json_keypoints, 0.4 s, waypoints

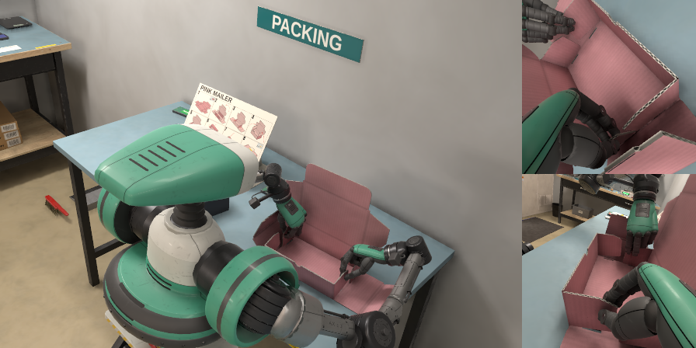R 483 -148 916, -41 24 -88, 1 97 26, 0, tips 17 43 123, 21 54 125, 7 54 126, -10 42 56, -22 42 51. L 499 102 907, 20 27 -94, -12 96 25, 0, tips 14 -38 124, 22 -52 124, 4 -51 125, -10 -43 56, -22 -42 51. Base. Camera -465 -665 1911, 62 57 -54, 71 -70 6
{"right": {"points": [531.4, -176.8, 1021.4, 482.6, -157.9, 912.9, 482.8, -138.5, 918.1], "thumb": [16.6, 42.9, 123.2], "index": [20.8, 54.3, 125.5], "middle": [6.5, 54.3, 126.1], "ring": [-10.2, 41.9, 56.2], "little": [-21.9, 42.0, 51.2]}, "left": {"points": [475.6, 69.0, 1019.5, 498.1, 111.5, 909.1, 500.5, 92.3, 904.0], "thumb": [13.7, -38.5, 124.1], "index": [22.0, -51.6, 124.2], "middle": [4.0, -50.7, 124.8], "ring": [-10.2, -42.7, 55.6], "little": [-22.2, -42.0, 50.9]}, "base": [0.0, 0.0, 0.000]}

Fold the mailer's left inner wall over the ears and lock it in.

{"right": {"points": [541.7, -174.7, 1006.7, 493.1, -156.3, 898.1, 493.3, -137.0, 903.1], "thumb": [19.0, 71.7, 108.3], "index": [19.3, 35.7, 117.2], "middle": [4.9, 37.0, 115.8], "ring": [-10.3, 43.7, 55.5], "little": [-21.5, 41.9, 51.1]}, "left": {"points": [477.0, 69.5, 1014.0, 498.8, 112.5, 903.6, 501.1, 93.3, 898.4], "thumb": [12.0, -64.4, 112.2], "index": [20.6, -43.2, 120.4], "middle": [4.5, -39.2, 118.7], "ring": [-10.5, -42.1, 56.0], "little": [-21.8, -42.1, 51.1]}}
